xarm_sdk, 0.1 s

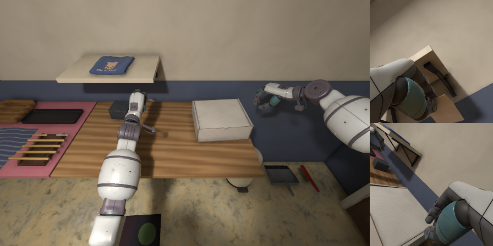R 852 -380 994, 32 25 -91, 70 58 41, 8, tips 22 42 153, 30 70 155, 6 70 155. L 896 217 994, 89 0 -45, -45 -3 -89, 0, tips 21 -50 152, 30 -65 154, 6 -65 154. Base. Head 0 43. Camera 165 0 1504, 73 0 -68, 0 -100 0
right.set_servo_cartesian([852.3, -379.8, 994.2, 155.9, 0.4, 129.5])
right.set_gripper_position(55)
right.move_thumb(21.8, 42.0, 153.3)
right.move_index(29.6, 70.0, 155.0)
right.move_middle(5.7, 70.2, 154.5)
left.set_servo_cartesian([896.4, 216.8, 994.1, -116.6, -1.6, -89.1])
left.set_gripper_position(0)
left.move_thumb(21.1, -50.2, 152.1)
left.move_index(29.5, -65.4, 153.9)
left.move_middle(5.5, -65.4, 153.5)
base.move(0.0, 0.0, 0.0)
head.move(0.0, 43.1)

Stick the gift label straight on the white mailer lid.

right.set_servo_cartesian([862.9, -373.1, 992.0, 157.6, 0.9, 131.0])
right.set_gripper_position(33)
right.move_thumb(21.8, 43.0, 153.3)
right.move_index(29.7, 69.3, 154.9)
right.move_middle(5.7, 69.2, 154.5)
left.set_servo_cartesian([892.4, 179.0, 998.1, -116.6, -2.1, -88.1])
left.set_gripper_position(1)
left.move_thumb(21.3, -55.5, 150.3)
left.move_index(29.1, -60.7, 151.9)
left.move_middle(5.8, -63.0, 152.3)
head.move(-0.2, 43.1)
